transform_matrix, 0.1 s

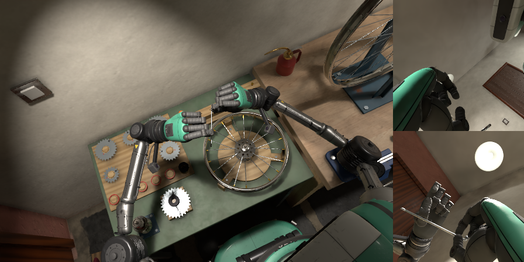R 513 24 443, 20 98 0, -22 4 98, 0, tips 18 38 106, 19 51 108, 7 45 64, -10 42 58, -22 41 52. L 428 45 475, -32 -93 -17, 37 5 -93, 6, tips 18 -32 106, 18 -62 108, 6 -43 74, -10 -40 66, -21 -39 60. Base. Camera 143 137 1181, 40 -6 -91, -40 -91 -11
right matrix: -0.956 -0.216 0.200 0.513 0.196 0.042 0.980 0.024 -0.220 0.975 0.003 0.443; gripper: 0.000; thumb: 0.018 0.038 0.106; index: 0.019 0.051 0.108; middle: 0.007 0.045 0.064; ring: -0.010 0.042 0.058; little: -0.022 0.041 0.052
left matrix: -0.872 0.371 -0.318 0.428 0.360 0.047 -0.932 0.045 -0.331 -0.927 -0.174 0.475; gripper: 0.006; thumb: 0.018 -0.032 0.106; index: 0.018 -0.062 0.108; middle: 0.006 -0.043 0.074; ring: -0.010 -0.040 0.066; little: -0.021 -0.039 0.060
base: 0.000 0.000 0.000

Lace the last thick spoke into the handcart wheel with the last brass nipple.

right matrix: -0.959 -0.282 -0.021 0.477 0.013 -0.116 0.993 0.021 -0.283 0.952 0.114 0.473; thumb: 0.019 0.041 0.104; index: 0.020 0.048 0.106; middle: 0.007 0.045 0.065
left matrix: -0.872 0.371 -0.318 0.429 0.360 0.046 -0.932 0.045 -0.331 -0.927 -0.174 0.475
